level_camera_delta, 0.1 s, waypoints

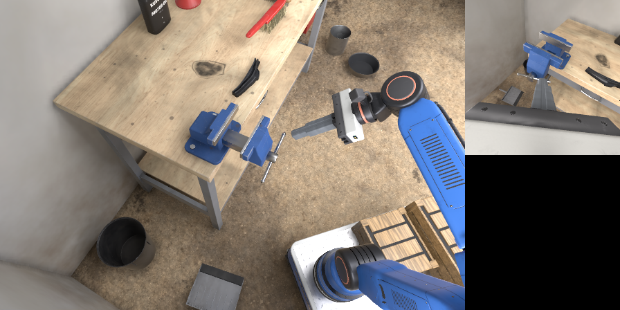R 163 708 446, -78 63 4, 4 -1 100, 0. Camera 825, -2 88 47, 100 3 0

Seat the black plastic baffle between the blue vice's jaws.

R480465539509480482540
